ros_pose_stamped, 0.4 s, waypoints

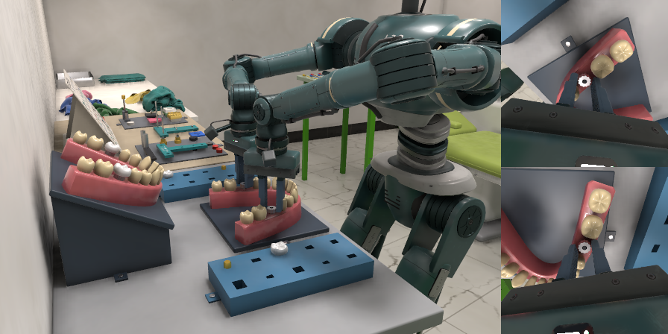R 426 -77 72, 1 0 -100, 25 -97 0, 24. L 426 82 72, 1 1 -100, 75 -66 0, 24. Base. Camera 799 886 469, -35 -88 -33, -92 38 -2
right_pose: {position: {x: 0.4261, y: -0.0774, z: 0.0723}, orientation: {x: 0.992, y: 0.126, z: 0.003, w: 0.001}}
right_gripper: {position: 0.0243}
left_pose: {position: {x: 0.4264, y: 0.0817, z: 0.0720}, orientation: {x: -0.912, y: -0.410, z: -0.004, w: 0.001}}
left_gripper: {position: 0.0243}
base: {forward: 0.0000, left: 0.0000, turn_left: 0.000}

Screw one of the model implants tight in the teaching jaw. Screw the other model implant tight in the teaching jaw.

right_pose: {position: {x: 0.4263, y: -0.0774, z: 0.0731}, orientation: {x: 0.983, y: 0.183, z: 0.004, w: 0.000}}
left_pose: {position: {x: 0.4264, y: 0.0817, z: 0.0719}, orientation: {x: -0.887, y: -0.462, z: -0.005, w: 0.001}}
